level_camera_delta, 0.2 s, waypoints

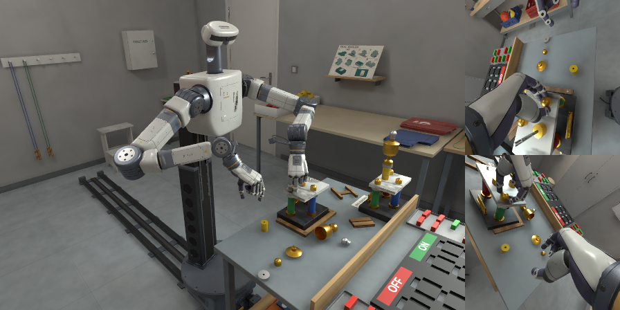R 52 573 967, 0 100 0, 96 0 -29, 32, tips 15 14 125, 15 79 126, 7 44 74, -10 40 66, -21 39 59. L 230 604 1096, 4 98 21, 13 -22 97, 19, tips 14 -30 124, 24 -64 125, 6 -63 125, -10 -40 64, -21 -39 57. Base. Camera 775, -1 38 92, 100 3 0

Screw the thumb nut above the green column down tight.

R500500499500500500501t500500500i500501500m500500499r500500499l500500500 L499500500500552501485t501486496i499510497m500507497r500500497l501500498 B500500500
